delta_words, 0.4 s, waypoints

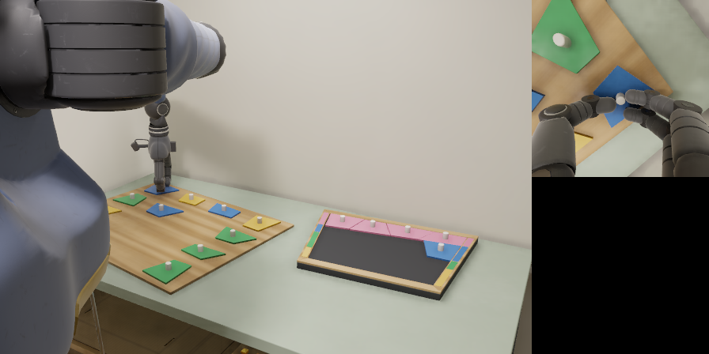R -332 582 1562, -2 100 5, -9 -5 99, 11, tips 0 -18 159, 15 16 160, -15 16 160. Base. Camera 600, 0 33 94, 100 0 0

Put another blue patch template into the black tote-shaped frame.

R down 3 tipaway 0 close 5t500499500i500500500m500492500 B500500500
